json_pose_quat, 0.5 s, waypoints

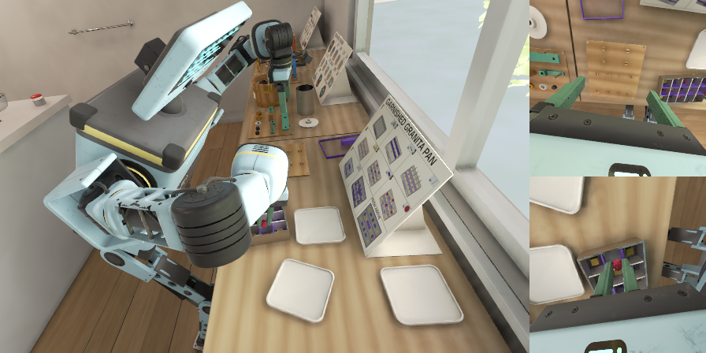R 357 -91 75, -17 -4 -99, -95 -27 17, 17. L 391 301 257, 1 0 -100, 0 -100 0, 110. Base. Camera 527 -634 659, -21 77 -60, 98 16 -13
{"right": {"position": [0.357, -0.091, 0.075], "rotation": [0.066, 0.794, -0.602, -0.055], "gripper": 0.017}, "left": {"position": [0.391, 0.301, 0.257], "rotation": [0.001, -1.000, 0.000, -0.004], "gripper": 0.110}, "base": [0.000, 0.000, 0.000]}

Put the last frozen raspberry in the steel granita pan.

{"right": {"position": [0.360, -0.089, 0.056], "rotation": [0.067, 0.794, -0.602, -0.050], "gripper": 0.014}}
